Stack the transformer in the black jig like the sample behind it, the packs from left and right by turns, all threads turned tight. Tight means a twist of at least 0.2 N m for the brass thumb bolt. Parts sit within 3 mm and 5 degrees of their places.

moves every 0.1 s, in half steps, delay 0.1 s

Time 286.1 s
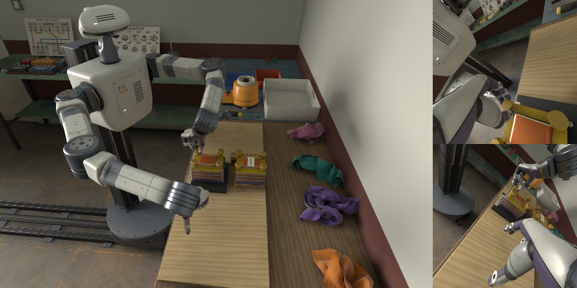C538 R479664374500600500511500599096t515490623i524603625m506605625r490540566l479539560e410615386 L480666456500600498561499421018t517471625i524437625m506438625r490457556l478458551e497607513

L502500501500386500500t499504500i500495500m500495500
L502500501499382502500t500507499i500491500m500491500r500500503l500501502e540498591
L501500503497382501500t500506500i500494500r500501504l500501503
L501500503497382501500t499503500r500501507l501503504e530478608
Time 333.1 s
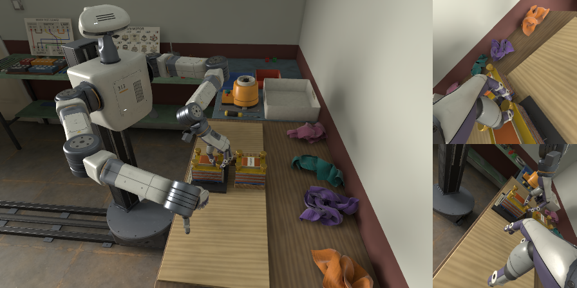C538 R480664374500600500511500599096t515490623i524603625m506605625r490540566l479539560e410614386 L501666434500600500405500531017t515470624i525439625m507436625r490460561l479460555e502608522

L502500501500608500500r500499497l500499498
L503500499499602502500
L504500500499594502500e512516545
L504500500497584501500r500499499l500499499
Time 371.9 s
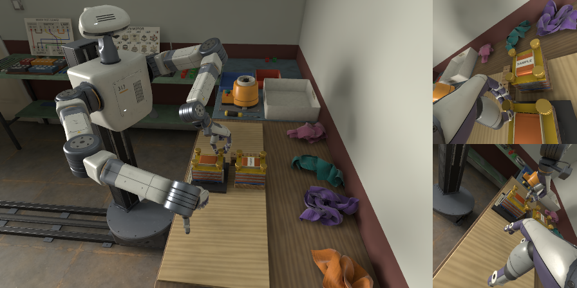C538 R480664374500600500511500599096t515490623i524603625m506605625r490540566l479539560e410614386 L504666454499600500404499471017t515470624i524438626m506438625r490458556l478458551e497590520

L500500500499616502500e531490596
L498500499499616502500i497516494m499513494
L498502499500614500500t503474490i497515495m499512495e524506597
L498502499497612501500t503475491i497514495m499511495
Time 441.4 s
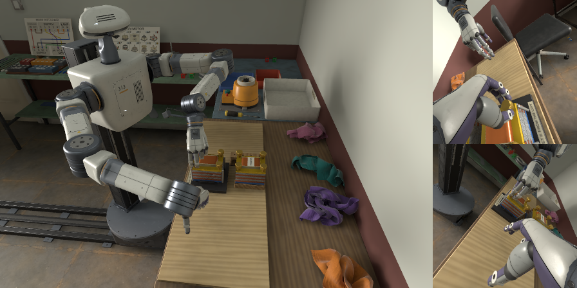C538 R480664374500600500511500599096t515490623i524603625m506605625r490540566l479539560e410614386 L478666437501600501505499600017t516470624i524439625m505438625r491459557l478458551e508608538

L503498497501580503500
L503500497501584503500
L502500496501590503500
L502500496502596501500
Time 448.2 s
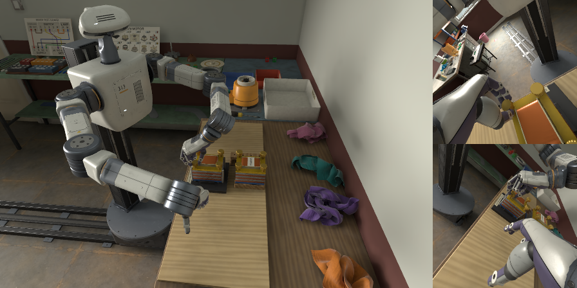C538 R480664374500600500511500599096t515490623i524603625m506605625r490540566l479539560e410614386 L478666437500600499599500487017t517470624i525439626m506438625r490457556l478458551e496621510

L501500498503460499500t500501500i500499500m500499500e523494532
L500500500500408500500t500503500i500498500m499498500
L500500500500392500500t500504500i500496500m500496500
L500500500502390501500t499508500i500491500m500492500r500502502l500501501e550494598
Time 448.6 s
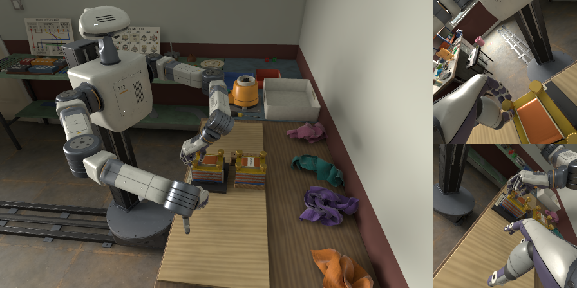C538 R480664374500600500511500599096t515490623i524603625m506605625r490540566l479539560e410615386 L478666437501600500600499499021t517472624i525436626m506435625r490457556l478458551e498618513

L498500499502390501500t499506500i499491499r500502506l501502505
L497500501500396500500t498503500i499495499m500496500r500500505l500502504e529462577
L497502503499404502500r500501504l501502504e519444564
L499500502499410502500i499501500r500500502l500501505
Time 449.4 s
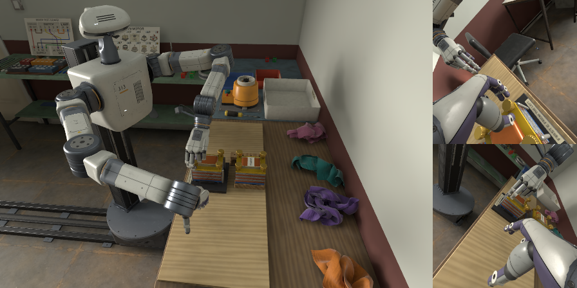C538 R480664374500600500511500599096t515490623i524603625m506605625r490540566l479539560e410614386 L478666437501600500518499598035t515478624i523428625m506428625r490459563l478461559e505596537

L500502500500428500500r500500502e504526491
L501502498500424500500e506552481
L501500498500410500500l501500500
L501500498500398500500
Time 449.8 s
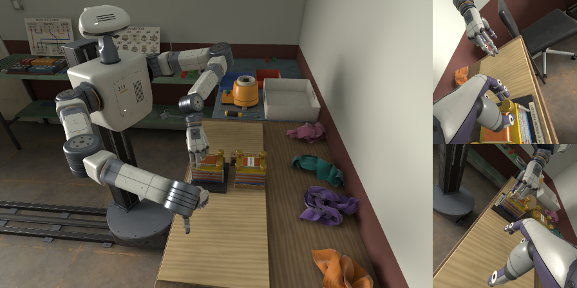C538 R480664374500600500511500599096t515490623i524603625m506605625r490540566l479539560e410614386 L478666437500600501473499596035t515478624i523428625m506428625r490459565l478461559e506600535

L499498497498392499500
L499500497500392500500
L500500500501392498500
L502502501503392499500
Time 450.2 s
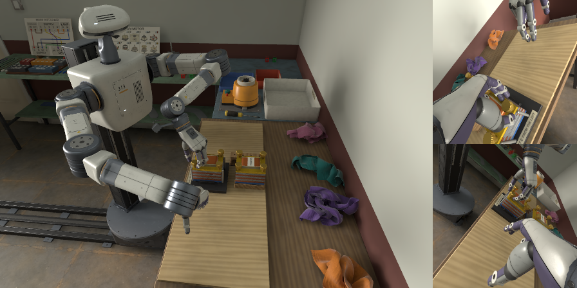C538 R479664374500600500511500599096t515490623i524603625m506605625r490540566l479539560e410614386 L478666437499600499415499553035t515478624i523428625m506428625r490459566l479461559e501602520

L500500500503390499500
L498500499502392501500
L497502501502390501500e449530433
L499502502502404501500t500496500i500504500m500505500e455506449
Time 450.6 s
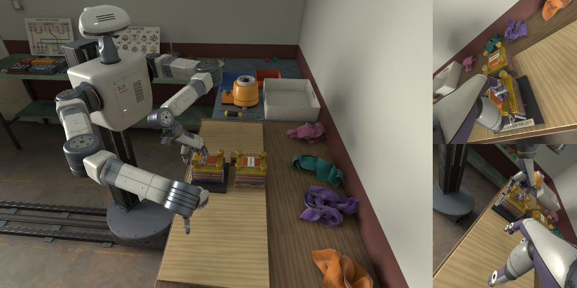C538 R480664374500600500511500599096t515490623i524603625m506605625r490540566l479539560e410614386 L478666437500600499405499470035t515478624i523428625m506429625r490459566l479461559e489609501

L500500500500438500500
L500498500501474498500t500496500i500504500m500505500e484488486
Lt500496500i500504500m500505500
Li500504500m500505500
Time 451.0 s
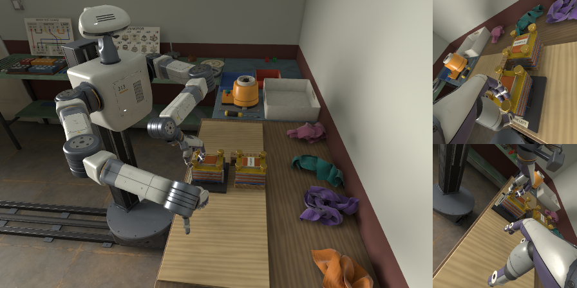C538 R480664374500600500511500599096t515490623i524603625m506605625r490540566l479539560e410614386 L478666437500600500423500437027t515474624i523432625m506433625r490459566l479461559e485608497

Lt500497500i500504500m500505500
Lt500501500i500505500m500500499
L500500500499510502500i500505500m500499499
L500500500499544502500t500498500i500501500m500502500
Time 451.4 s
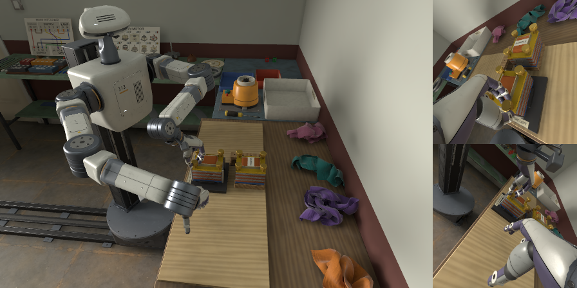C538 R480664374500600500511500599096t515490623i524603625m506605625r490540566l479539560e410614386 L478666437500600500423500436022t515472624i524436625m506436626r490459566l479461559e485607497

L500500500500574500500t501486497i499506498m500508498r500500499l500500499
L498500499500590500500t502477493i498510496m500513496r500500497l500500497e539496544
L500500500500590500500t501476492i498511496m499512495l501500497
L500500500500592500500t500479493i499509497r500500497
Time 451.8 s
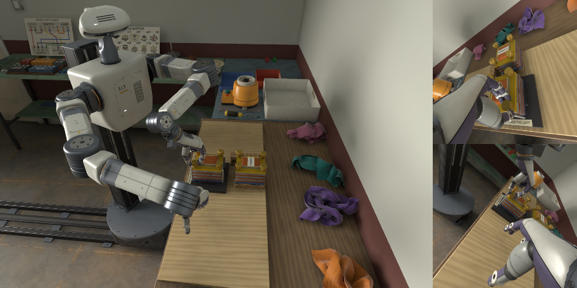C538 R480664374500600500511500599096t515490623i524603625m506605625r490540566l479539560e410614386 L478666437500600500403500476019t516471624i523438625m506437625r490459564l479461558e490605503

L500500500500592500500i499509497r500500497l501499497
L500500500500592500500t501476491i499511496m500512494e542488572
L502500501500592500500t500478492i498510496m501511495r500500497
L502500501500592500500t500479493i498509497r500499497l500500498
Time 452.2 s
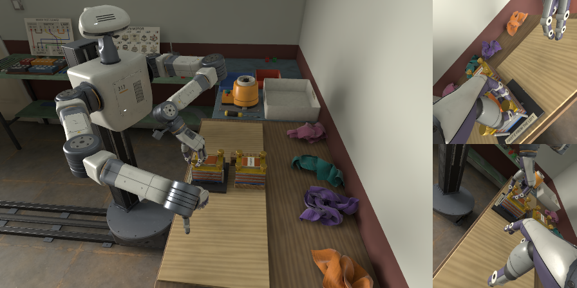C538 R480664374500600500511500599096t515490623i524603625m506605625r490540566l479539560e410614386 L478666437500600501408500540018t516470624i524438625m505438625r490459561l479460555e499603516

L502500501499592502500t500476491i498510496m500512494l500500498e532504574
L502500501499590502500t500473489i498512496m499514494r500499497l500500498
L502500501499590502500t501471488i498513495m499515493l500499498
L503500499499586502500r499499498
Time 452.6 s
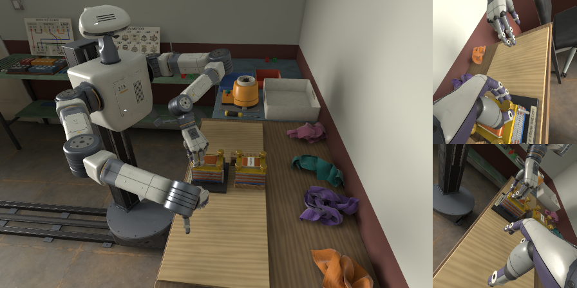C538 R480664374500600500511500599096t515490623i524603625m506605625r490540566l479539560e410614386 L478666437500600501452499588018t516470624i523438625m506438625r490459558l479460552e505604531

L503500499499584502500t500472489
L503500499500582500500r499499499l500499500
L501500498500580500500
L502500496501582503500
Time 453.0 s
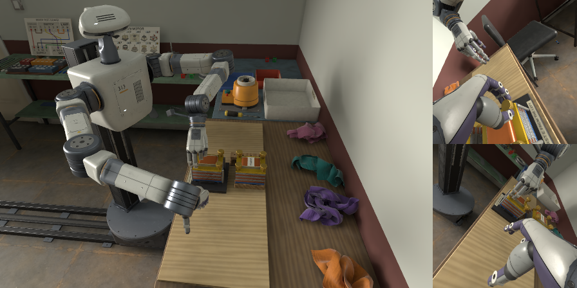C538 R480664374500600500511500599096t515490623i524603625m506605625r490540566l479539560e410614386 L478667437501600501518499598017t517470624i523438625m506438625r490458556l478459551e508610538

L503500497501584503500
L503500497501588503500
L501500498502590501500
L501500498502592501500
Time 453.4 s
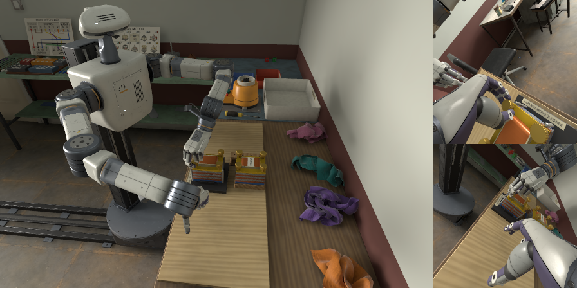C538 R480663374500600500511500599096t515490623i524603625m506605625r490540566l479539560e410614386 L478667437501600500570499571017t517470624i523438625m506438625r489457556l478458551e506620531

L501500498501592503500t498472488r500499500
L501500498501592503500e461502412
L501500498502592501500
L499500497502594501500e447482410
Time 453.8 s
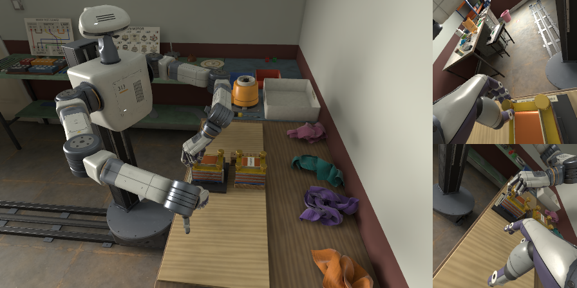C538 R480664374500600500511500599096t515490623i524603625m506605625r490540566l479539560e410614386 L478667437501600499598499522017t517470624i523438625m506438625r490457556l478458551e501622520

L499500497502592501500t498474490i498513496e443468413
L499498497503544499500t499487496i499506498m500507497
L499500497503468499500t500501500i500499500m500499500
L501500498502412501500t500502500i500498500m500498500
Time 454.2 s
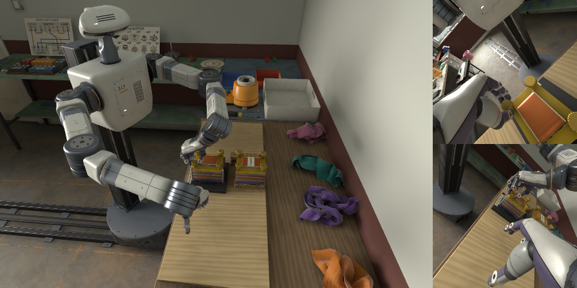C538 R479664374500600500511500599096t515490623i524603625m506605625r490540566l479539560e410614386 L478667437501600499596498472018t517470624i524437625m506437625r490457556l478458551e495618508

L500500500501394503500t500504500i500496500m500496500e556504594
L498500499501390503500t499507500i500493500m500493500r500502502l500501502
L498498499500390500500i499492500m500493500r500501503l501502503e544476597
L497498501499392502500t499504500i500495500m500496500r500502507l501503504
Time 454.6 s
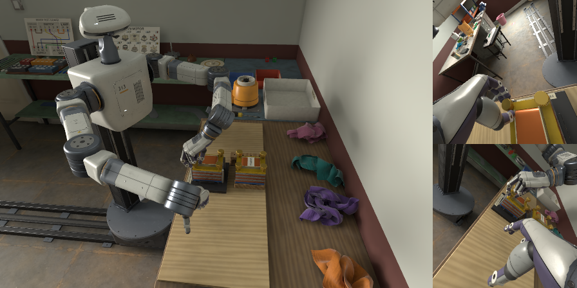C538 R480664374500600500511500599096t515490623i524603625m506605625r490540566l479539560e410614386 L479667437502600500594499533027t517474624i524432625m506433625r490457556l478458551e503618522

L497498501499400502500t499501500i500499500r500500505l501501505e520446566
L497500501498408504500r500501503e508424545
L498498499499420502500r500500502l500500503
L498498499499428502500r500500502
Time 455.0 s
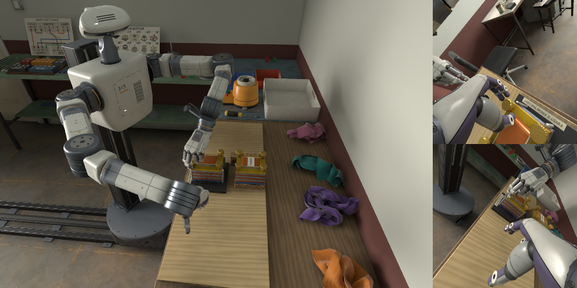C538 R480664374500600500511500599096t515490623i524603625m506605625r490540566l479539560e410614386 L478667437501600501549499587035t516478624i524428625m506428625r490459563l479461557e507607536

L498500499499430502500r500500502l500500502
L500500500500428500500r500500502e491470491
L498500499500428500500e502520490
L501500498500424500500r500501501e507554484
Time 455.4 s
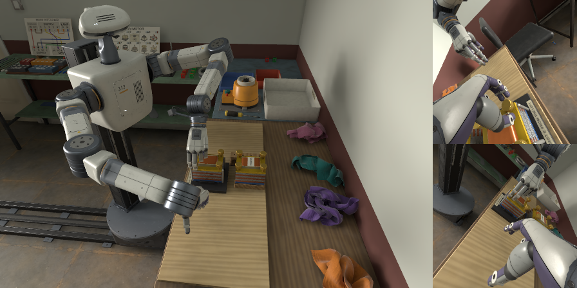C538 R479664374500600500511500599096t515490623i524603625m506605625r490540566l479539560e410614386 L478667437500600501495499600035t515478624i524428625m506428625r490459565l478461559e505597536

L501500498500410500500
L501500498500398500500
L499498497498392499500
L499500497500392500500
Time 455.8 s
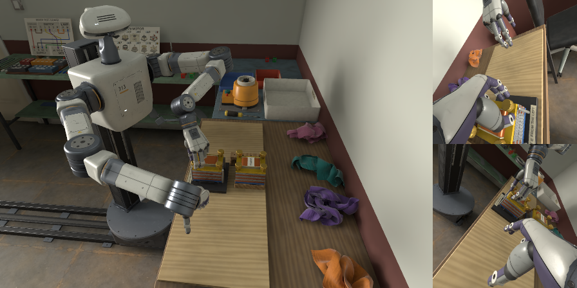C538 R480664374500600500511500599096t515490623i524603625m506605625r490540566l479539560e410614386 L478667437499600501443499582035t515478624i524428625m506428625r490460566l478461560e504601529

L501500498501390498500
L502502501503392499500
L500502500502392501500
L498500499502392501500
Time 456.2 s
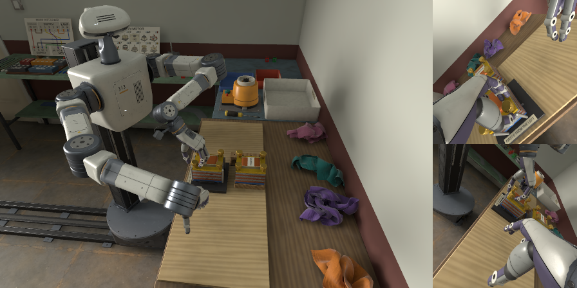C538 R480664374500600500511500599096t515490623i524603625m506605625r490540566l479539560e410614386 L478666437500600499402500519035t515478624i524428625m506428625r490460566l478461560e496604512

L497500501502390501500
L499500502503400499500t500496500i500504500m500505500e452506445
L500502500501436498500
L501498498501470498500i500504500m500505500e482484485
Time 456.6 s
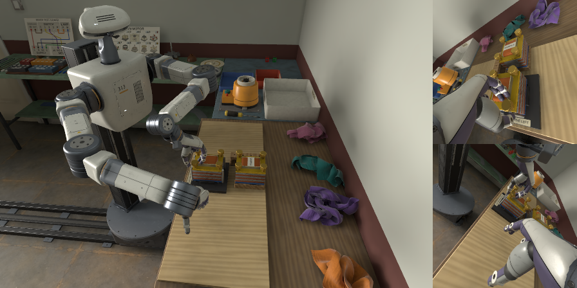C538 R480664374500600500511500599096t515490623i524603625m506605625r490540566l479539560e410614386 L478667437499600500415499447033t516477624i524429625m506429625r490460566l478461560e487609499

Lt499497500i500504500m500505500
Lt499497500i500504500m500505500
Li500504500m500505500
Lt500497500i500505500m500500499
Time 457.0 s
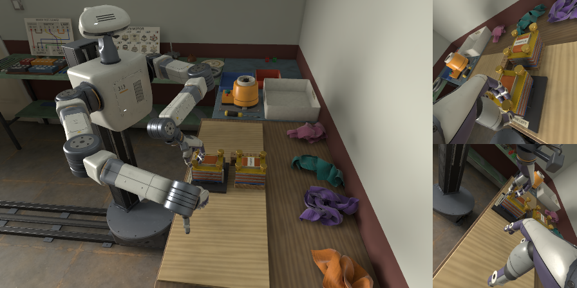C538 R480664374500600500511500599096t515490623i524603625m506605625r490540566l479539560e410614386 L478666437500600500423500436023t515473624i524434625m506435626r490460566l478461560e485607497

L500500500t500501500i500505500m500500499
Lt500498500i500501500m500503499
L500500500500508500500t501487497i499505498m500509498r500500498l501500498
L500500500500540500500t502479493i498509496m500512496r500500497
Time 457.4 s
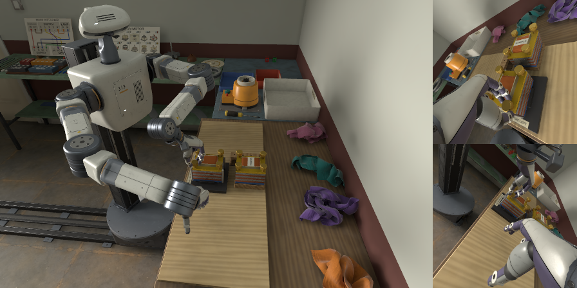C538 R480664374500600500511500599096t515490623i524603625m506605625r490540566l479539560e410614386 L478666437500600500423500437022t515473624i524437626m506436625r490460566l478461560e485607497

L500500500500572500500t502479493l501500497
L500500500499590502500t502478493i498510497m499512495r500500497e542496548
L500500500499592502500r500500497l501500498
L500500500500592500500t501479493l501500498
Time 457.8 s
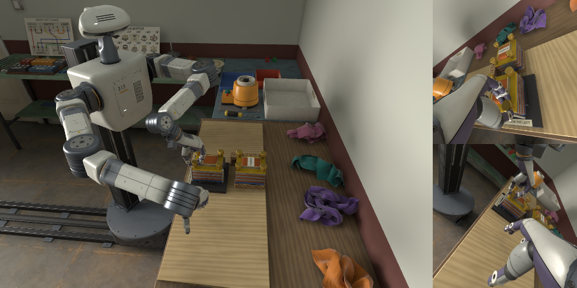C538 R480664374500600500511500599096t515490623i524603625m506605625r490540566l479539560e410614386 L478667437499600500402499482018t516470624i523437625m506438625r490460562l479461556e493605506

L500500500500590500500i499511497r500500497l500500498
L500500500500590500500e541488569
L500500500500592500500t499479493m500510496r500499497l500500498
L500500500500592500500t498477492i498511496m500511496l500499498
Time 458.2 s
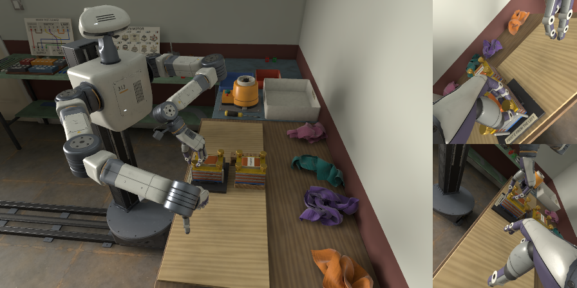C538 R480664374500600500511500599096t515490623i524603625m506605625r490540566l479539560e410614386 L478666437500600501407500538017t517471624i524438625m505439625r490460560l479461554e499603516

L500500500499592502500t498474490i498512495m500512495r500499498e532506574
L500500500499594502500t497472489i497514495m500513494r500499498l500499498
L498500499499588502500t497470488m500513494
L499500497498564499500t495471488i497515495r500499499l500499499e512506536
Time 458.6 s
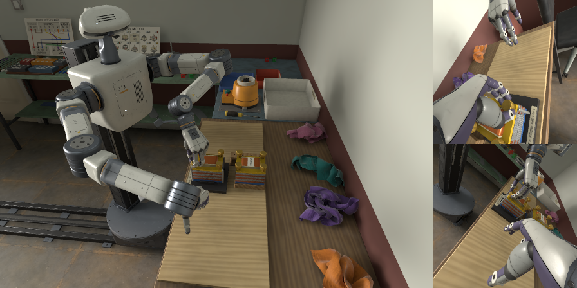C538 R480664374500600500511500599096t515490623i524603625m506605625r490540566l479539560e410614386 L478667437500600501457499590016t520470624i524437625m505440625r490459557l478459552e506605534

L499500497498542499500t494471488i498516494m501513494r499498499
L499500497500530500500
L499500497499530502500t491471488m501511495
L500500500500500500500
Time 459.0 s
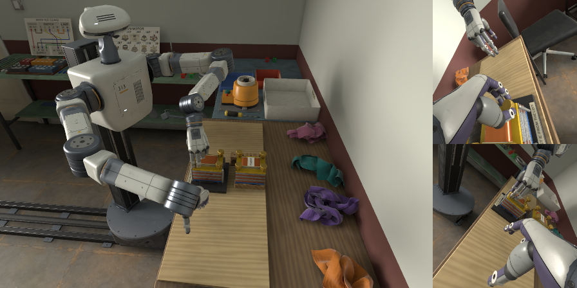C538 R480664374500600500511500599096t515490623i524603625m506605625r490540566l479539560e410614386 L479667437500600500485500599016t522470624i523437625m505441625r490457556l478459551e507606537

Lt489471487
hold
Lt489471487
hold
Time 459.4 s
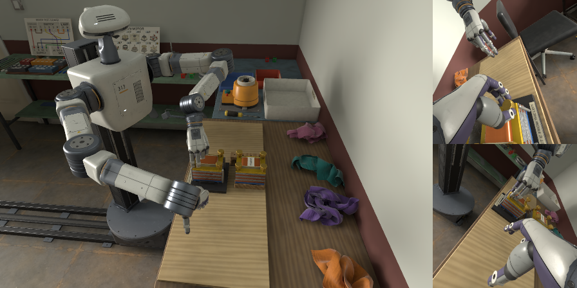C538 R480664374500600500511500599096t515490623i524603625m506605625r490540566l479539560e410614386 L479667437501600500482500598016t521470624i524437625m505440625r490457556l478459551e507605537

Lt488471487
L501500498500518500500
L501500498500544500500
L501500498500546500500t487471487i498515494
L500500500500526500500
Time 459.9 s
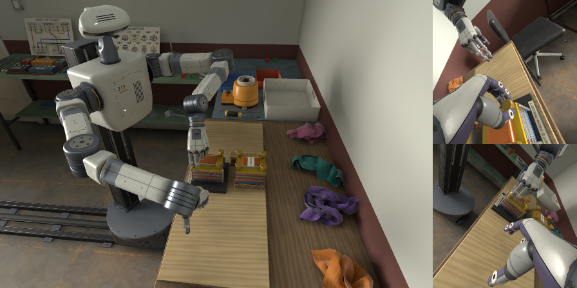C538 R480664374500600500511500599096t515490623i524603625m506605625r490540566l479539560e410614386 L479667437501600500500500600016t520470624i524437625m505440625r490457556l478459551e508606538

hold
hold
L500500500500504500500
L500500500500518500500
L498500499500530500500
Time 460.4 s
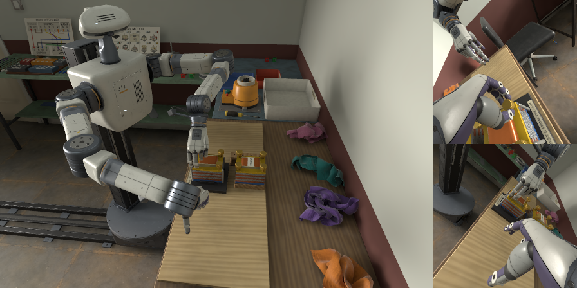C538 R480664374500600500511500599096t515490623i524603625m506605625r490540566l479539560e410614386 L479667437501600500508500600016t518470624i524437625m505440625r490457556l478459551e508608539

L499500497499524502500e501506503
L498500499499512502500
hold
hold
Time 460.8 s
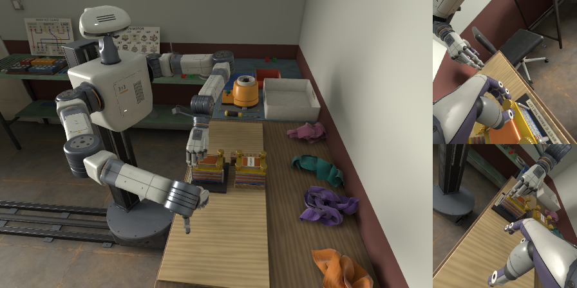C538 R480664374500600500511500599096t515490623i524603625m506605625r490540566l479539560e410615386 L479667437500600500520500598016t518470624i524437625m505440625r490457556l478459551e508608539

Lt495478492i498512496m501508496
Lt496492498i499504499m500503499
Lt500501500i500499500m500499500
L498500499503502499500t499503500i500497500m500497500
Lt499504500i500495500m500495500
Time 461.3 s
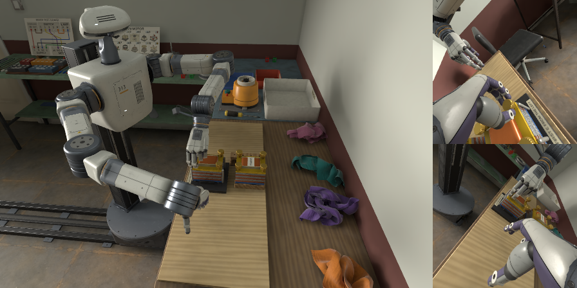C538 R480664374500600500511500599096t515490623i524603625m506605625r490540566l479539560e410615386 L478666437500600500521500598019t520472624i524436625m505439625r490457556l478459551e508608538

Lt497516500i500483500m500480500r500502504l500501501
Lt496522499i500482500m501475499r500501504l501502505
Lt497516500m501482500r500502507l500501504
Lt498506500l501501503
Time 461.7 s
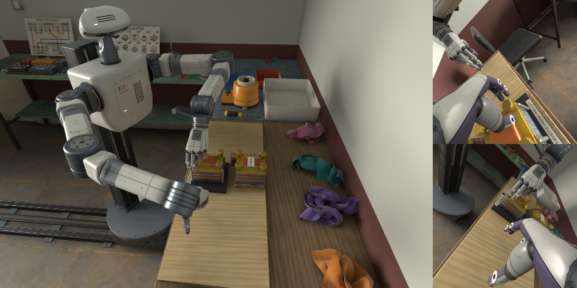C538 R480664374500600500511500599096t515490623i524603625m506605625r490540566l479539560e410615386 L478667437501600501521499598055t516488624i524419625m505418625r490459559l478460554e508608538

Li499498500r500500504l500500502
Lm500501500r500500502
Lr500500502l500500502
L502496501r500500502
L501480503r500500502l501500502
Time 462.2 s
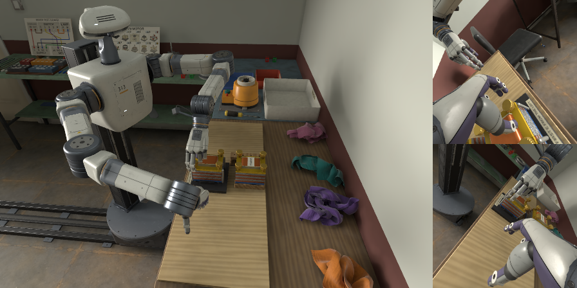C538 R480664374500600500511500599096t515490623i524603625m506605625r490540566l479539560e410615386 L478667437501600501521499598060t515491624i523416625m506415625r490459564l478460557e508608538

L501462507t500506500i500494500m500494500
L505460528t500517500i500483500m500482500
L510468555t500519499i500481499m500480500l500500501
L515472584499500502500i500487499
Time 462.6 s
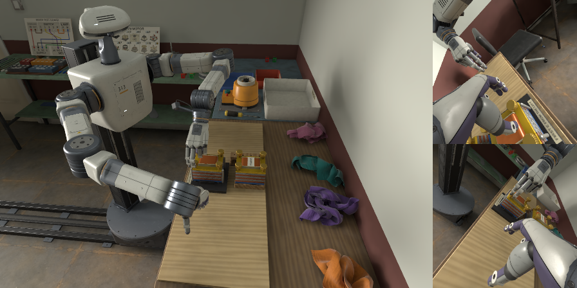C538 R480664374500600500511500599096t515490623i524603625m506605625r490540566l479539560e410615386 L479661439501600501521499598073t515497625i523409626m506409626r490459566l479460559e508606541

L520472601i500495499e507490604
L520474610m500499500e500488615
L519474612t500501500e493492618
L520474610e484500616
